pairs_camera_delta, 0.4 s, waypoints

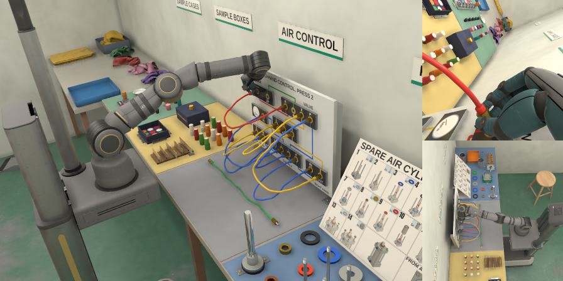R 157 -185 1563, 31 65 69, -50 -51 70, 8, tips 13 29 104, 18 49 105, 3 49 105. Base. Camera 881, -12 -87 -48

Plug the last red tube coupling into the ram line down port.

position x=+5 y=-2 z=+1 rotation rx=+0.2 ry=+1.6 rz=+0.9 grip=-8 thumb thumb_x=+2 thumb_y=+31 thumb_z=-16 index index_x=-2 index_y=-21 index_z=-10 middle middle_x=+0 middle_y=-13 middle_z=-7 | base forward=+0 left=+0 turn_left=+0.0
